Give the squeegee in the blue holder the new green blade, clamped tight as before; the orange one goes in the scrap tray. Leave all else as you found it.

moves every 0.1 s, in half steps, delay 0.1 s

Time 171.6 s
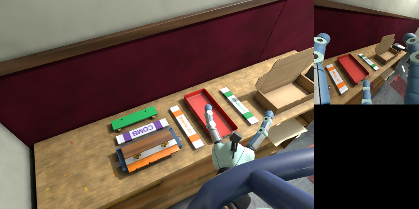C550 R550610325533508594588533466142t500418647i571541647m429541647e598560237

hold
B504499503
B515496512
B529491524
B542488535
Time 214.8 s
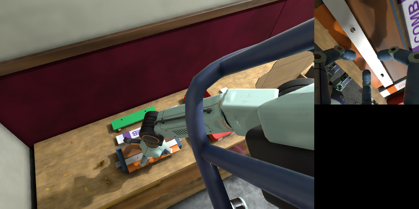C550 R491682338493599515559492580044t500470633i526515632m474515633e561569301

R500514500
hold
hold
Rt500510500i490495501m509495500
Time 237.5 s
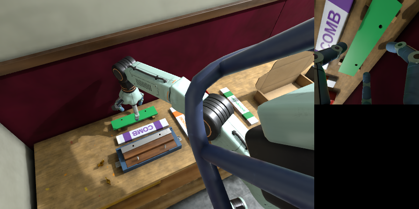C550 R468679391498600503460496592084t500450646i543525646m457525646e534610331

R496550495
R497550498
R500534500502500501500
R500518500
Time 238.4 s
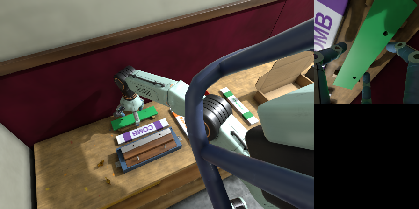C550 R468689391498600504460496592084t500450646i543525646m457525646e534612331

Rt500504500i494497500m506497500
Rt500502500i497499499m505497495
Rt500506500i495497500m505496500
Rt500511498i488493497m511493498
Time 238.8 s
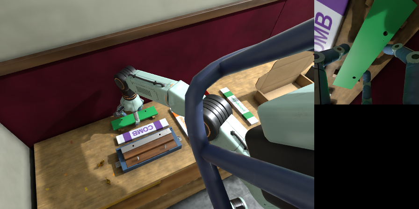C550 R468689391498600504460496592069t500456646i537522645m465521643e534612331

Rt500516496i483490495m516490497
Ri486490495
Rt500516496i492491497m509490497
Rt500515496i497491498m504490497
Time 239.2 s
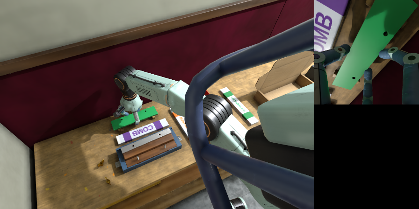C550 R468689390498600504460496592055t500457645i526520642m475520643e534612331

Ri499490499m502490498
hold
Ri499489499m502489498
R500498500
R500486500m501488498
R500470500
R500454500i500490498m500489498
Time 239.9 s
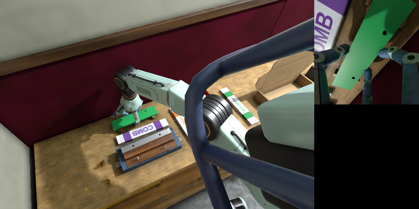C550 R468688391498600504460496592056t500456645i527518643m474518643e534611331

R501444498
R504438491i501490499m500489498
R509440480
R522454454i502490499
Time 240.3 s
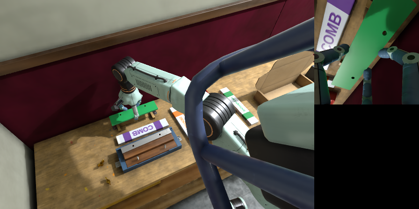C550 R468677390497600504460496592056t500456645i527518643m474517643e535608330

R532472428
R541486412
R543494406498500499500
R543500408
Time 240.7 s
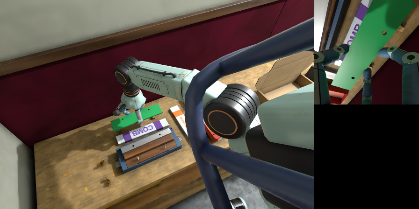C550 R474670376497600504460495592056t500455645i527517643m474517643e544590321

R543500406
R544498404
R543500406
R542506407
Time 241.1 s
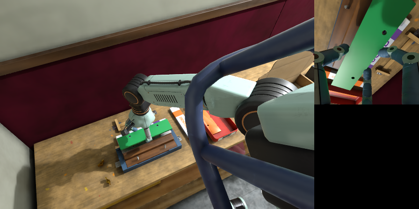C550 R484670355497600504460495592056t500455645i527517643m474517643e555576309

R540512413
R534520429497502498500
R524524446
R512514472
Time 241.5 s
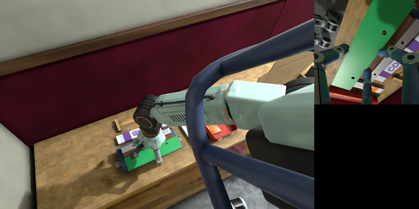C550 R492673336498600504461496592056t500455645i527517643m474517643e563569301

hold
hold
R499500502
hold
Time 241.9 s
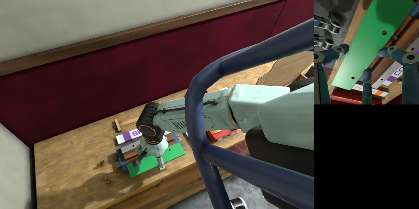C550 R494674332498600503461497592056t500455645i527517643m474517643e564568300

hold
R490504522507498505500
R482510544512498508500
R485514540510498507500
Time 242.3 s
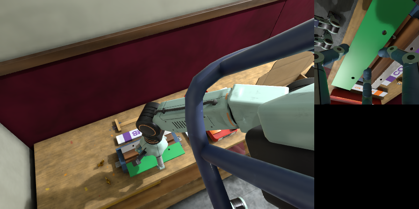C550 R493675334497600505461494592056t500455645i527517643m474517643e564568301

R490514525507498505500
R495512511
R498512503
R500512500
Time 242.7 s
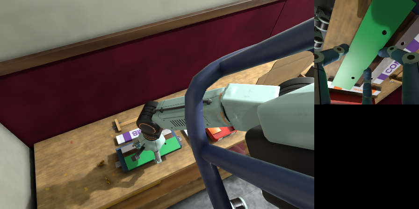C550 R490678341494599510460488591056t500455645i527517643m474517643e561570303

R501512498
hold
R500502500
hold
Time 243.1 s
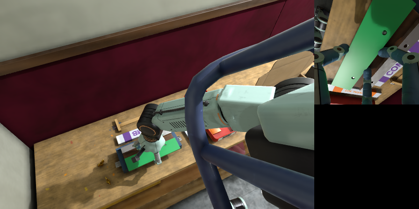C550 R490680341494599510460488591056t500455645i527517643m474517643e560570303

hold
Rt500513497i499496499m501496499
Rt500504500i500497500m500497500
R500498500t500499501i501500501m499500501
Rt500497501i503501503m497501503
Rt500496501i504501503m496501504
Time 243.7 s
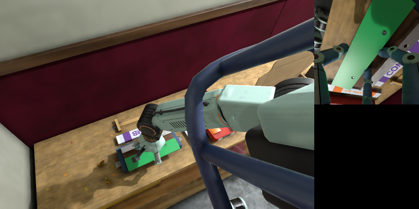C550 R490680341494599510460488591059t500453646i528518644m474519643e560571303

Ri503501502m497501503
Rt500499500m497501502
R500502500m496501501
R500500500
R500494500m495501501
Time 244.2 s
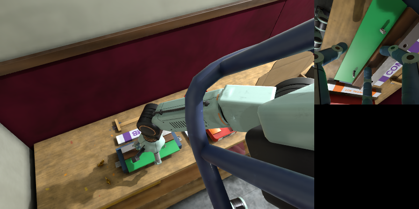C550 R490680340494599510460488591064t500451646i531519646m472519646e561570303

R500486500m496501501
R500480500t500501500i504502500m495502500
R500480500i507503500m494503500
R500486500i507503500m494503500
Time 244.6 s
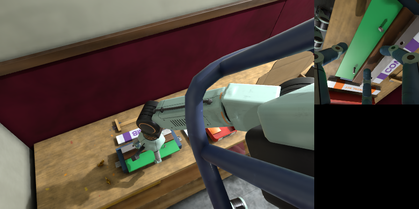C550 R490677341494599510460488591068t500451646i533520646m466521647e562570302

Rt500501500i506502500m495502500
Rm496501500
Ri503501500
R500500500500502500500t500505498i494496493m505496494
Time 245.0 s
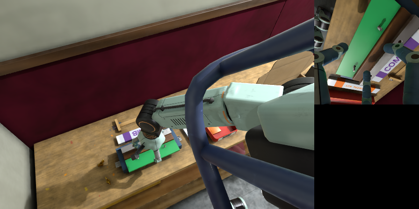C550 R490675341493599510460488591076t500452646i539523646m461523647e563569302

R498500506499516502500t500511492i490494488m510494488
R495502511498528503500t500512490i489494488m511493487
R494502513498532503500t500511489i496498494m504498494
R495502511499534502500t500503496i497499497m503499497
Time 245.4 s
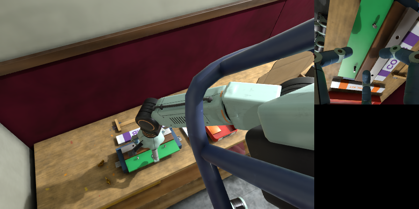C550 R489675342493599510473489596052t500464638i529516635m471516635e562570302

R497502512499536502500
R494502513498534503500t500499501
R494502513498534503500t500501497
R495502511498534503500t500502500i499499499m501499499
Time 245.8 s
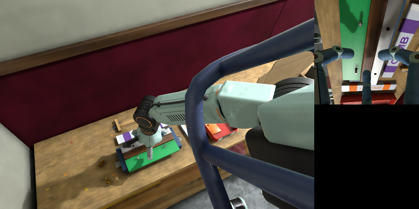C550 R488676345494599510500490600048t500466635i527516633m473516633e560571304

R495502511498534503500t500504499i494496497m506496497
R495502511499534502500t500501499i499499499m501499499
R495502511499534502500t500501498i501501500m499501500
R495500511499534504500i503502501
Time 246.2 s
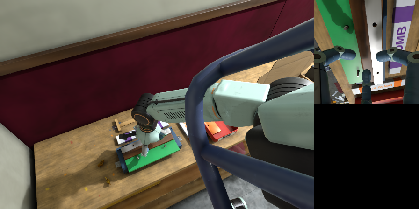C550 R487676347495599510526492596042t500469633i524514631m476514632e558572305

R497500512499534504500i502501501m498501501
R497502512498534503500
R494502513498534503500
R494502513499532502500
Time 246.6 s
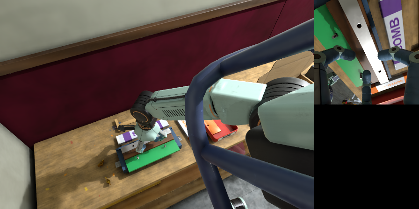C550 R486677350495599510550494586046t500469633i527515632m473515633e557573306

R497502508499518502500
R499500502500506500500
hold
hold
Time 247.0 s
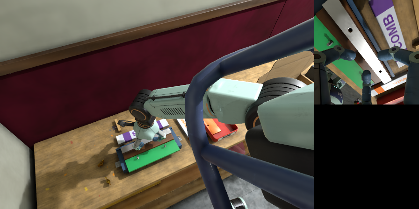C550 R486677351496599510560495580046t500469633i527515632m473515633e556574307

R501514498500498500500
R501526498500496500500
R499526497
R499520497
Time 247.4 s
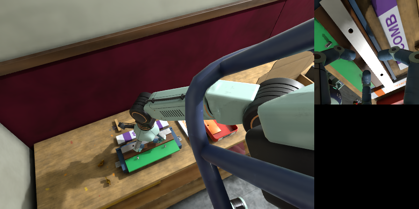C550 R486680351496599510559495581046t500469633i527515632m473515633e555575308

R500512500
hold
hold
hold
Rt500510500i490494500m510494500
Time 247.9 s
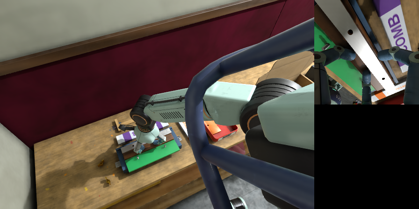C550 R486682351496599510559495581046t500469633i527515632m473515633e554576308

hold
Rt500505500i494497500m506496500
Rt500503499i501500499
Rt500504499m500501499
hold
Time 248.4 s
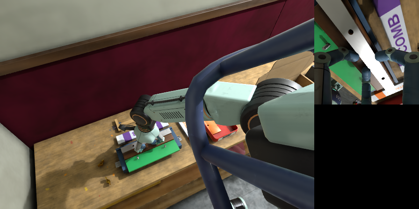C550 R486682351496599510559495581032t500476633i522513634m481510633e554576308

Rt500504500
Rt500500499i496498499m503498499
Rt500501498i494496498m506497498
Ri493496497
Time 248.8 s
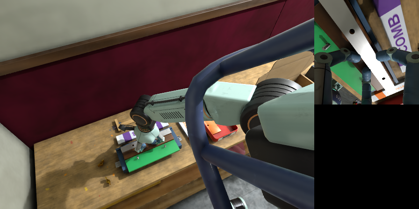C550 R486682351496599510559495581030t500479633i523513633m482510632e554576308

Rt500502498
hold
Rt500502499i495497498
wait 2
R500496500i495496498
R500490500
R501480496i494497497m504499498
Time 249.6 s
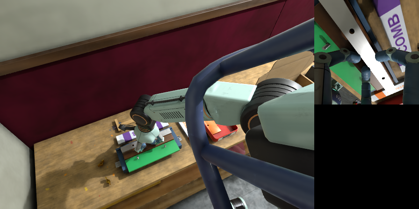C550 R486682351496599510559495581028t500479632i523513633m483508632e554575308

R505472489
R514480473500502500500
R519492462t500502499i493496496m504500498
R514498473t500503499i492496496m505500498
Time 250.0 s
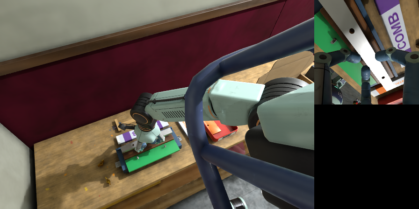C550 R488677347495599510560495580027t500479632i523513633m484507631e559572305

Rt500503498i491495495m505499497
hold
hold
R507500478504498498500m504501498
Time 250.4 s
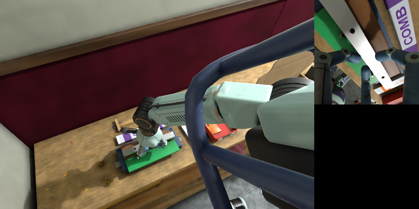C550 R489677344496599510560495580025t500480631i523513633m485506630e559571304

R515504460508498498500
R511506469507498500500m504501499
R505510486
R499512497
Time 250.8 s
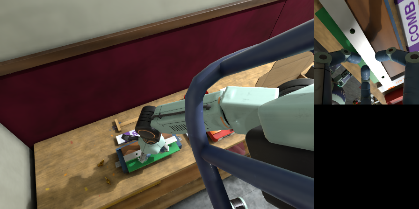C550 R491678339496599514559491581025t500480631i523513633m485506630e561570301

R500512500
R500512500
R500514500
R500512500i491494495m504502499
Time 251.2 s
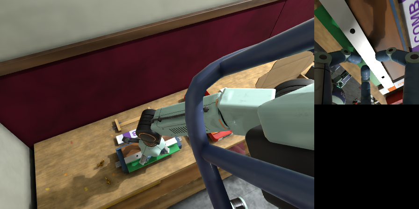C550 R491681338496599514558491581025t500480631i523513633m485506630e560570302

R500510500
R500506500i491494494
Ri491495495m504500498
hold
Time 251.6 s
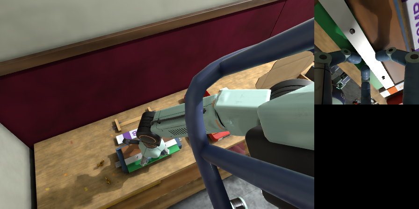C550 R491683338496599514558491581025t500480631i523513633m485506630e559571302

hold
R500500500t500501500i496497498m502500499
Rt500501500i500499500m501500500
Rt500498500i502501500m498501500
R500498500t500495500i504502500m496503500
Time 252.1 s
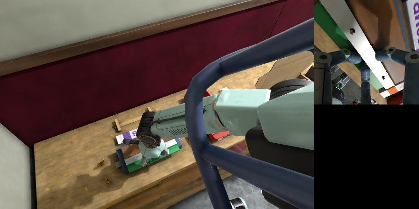C550 R491683338496599514558491581025t500481631i523513634m486506630e559571302

Rt500490501i507505502m489507501
Rt500491501i503502500m490508502
Ri501501499m492506502
Rm496504501
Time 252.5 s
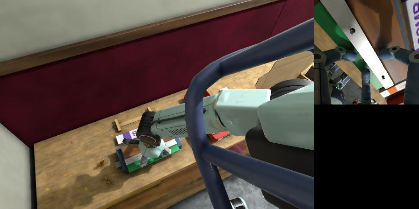C550 R491683338496599514558491581043t500471632i528516634m476512632e559571302

Rt500499501
hold
R500486500
R500460500498504499500
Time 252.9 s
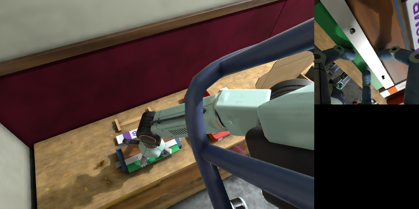C550 R491682338496599514558491581046t500469633i527516633m473515632e560570302

R487450494496506499500
R465456481494506498500
R440472467494508498500
R420492457494510498500
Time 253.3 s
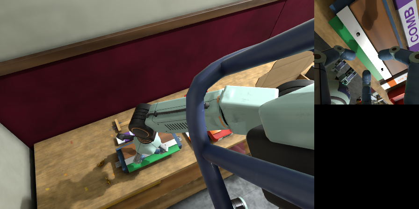C550 R486673336497599511562493578046t500469633i527516633m473515632e560570301

R410502451496510499500
R410504451494508501500
R412504452493508500500
R412506452493508500500
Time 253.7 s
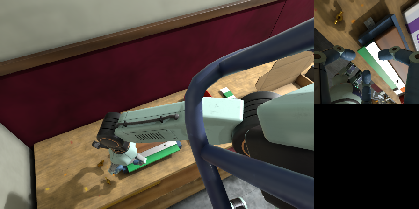C550 R464673324499600506568496573046t500469633i527516633m473515632e543579300

R417522455494508501500
R431546463494510501500
R454562476494510501500
R481564489494508501500
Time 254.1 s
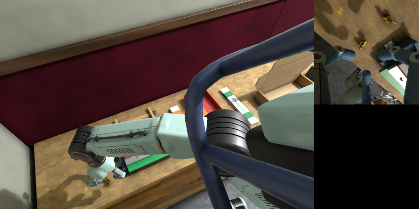C550 R450680316500600502572498569046t500469633i527516633m473515632e532587299

R497548498
R502522501
hold
hold
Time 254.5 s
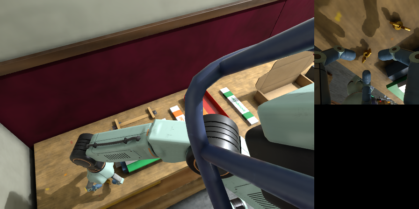C550 R448689315500600500574500567046t500469633i527516633m473515632e527592300

hold
R499512502500506500500t500503500i495497500m504498500
R499524502500512500500
R500528500500510500500t500505500m504498500
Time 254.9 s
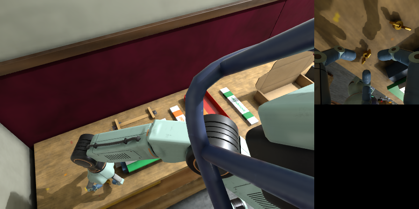C550 R448690315500600500576500565042t500471633i525515633m475514632e527592300

R500524500t500506500i495497500m504498500
R502520501i495497500m504498500
R500514500t500504500i495497500m504498500
R500508500t500503499i495497499m504498500
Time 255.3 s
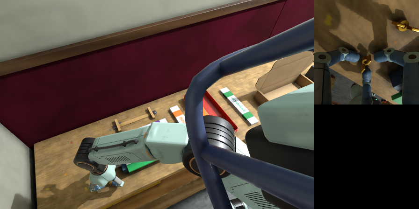C550 R448695315500600500578500562030t500477633i519511633m480512632e526594300

Rt500503499i495497499m504498500
Rt500503500i496497500m504498500
Rt500503500i496498500m504498500
Rt500504500i496498500m504498500
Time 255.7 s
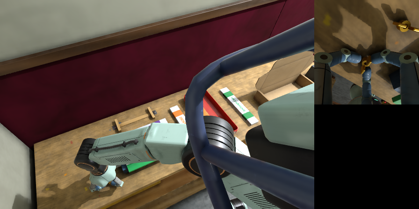C550 R448696315500600500578500563020t500480632i514508632m484509632e526594300

Rt500504500i496498500m504498500
Rt500504500i496498500m504498500
Rt500501500i496497500m504497500
Rt500499500i501500500m504497500
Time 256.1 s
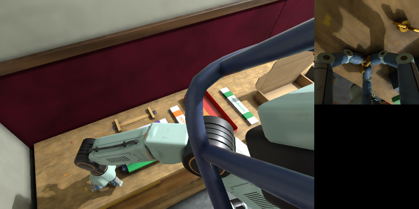C550 R448696315500600500578500563012t500484633i510506633m488507632e526594300

Rt500500499i499499500m500499500
Rt500503499i497498498m502499498
R500496500500498500500t500506497i493496495m504497496
R500474500500490500500m505497496
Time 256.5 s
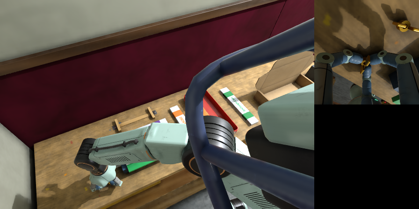C550 R448696315500600500578500563011t500484632i510506633m489507632e526594300

R500446500500480500500
R500430500500472500500i495497497m505496497
R502424501500470500500t500505498
R512434508498468499500t500505497m506496496
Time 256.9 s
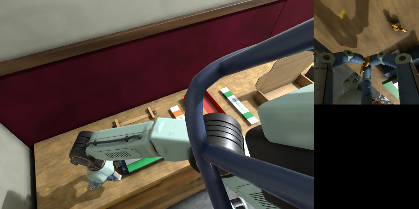C550 R449684315499600501566500575009t500485632i509505632m490506632e528591299

R522446517498468499500i494496496
R538466529500468500500
R554484537500468500500t500505497
R563494546501468498500
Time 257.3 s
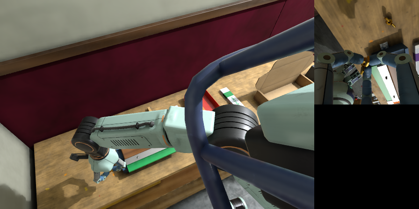C550 R455674320499600500546500589009t500485632i509505632m490507632e535585300

R565498547501468498500
R567500548498466499500
R567502548498468499500
R553514539501476498500
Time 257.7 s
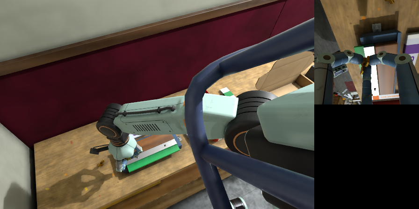C550 R470673330499600500522501597009t500485632i509505632m490507632e545578303

R535522526501482498500
R518516512
hold
R500500500
